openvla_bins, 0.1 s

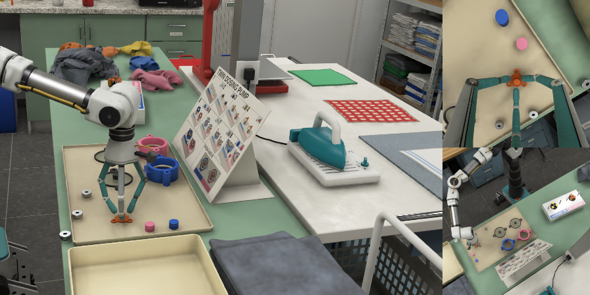R -249 160 1400, -7 91 40, -79 19 -58, 29, tips 0 -21 199, 18 11 199, -18 10 199. Base. Camera 752, 7 -91 -40

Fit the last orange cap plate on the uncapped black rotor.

128 128 128 128 128 128 42 128 128 128 128 128 128 128 128 128 128 128 128
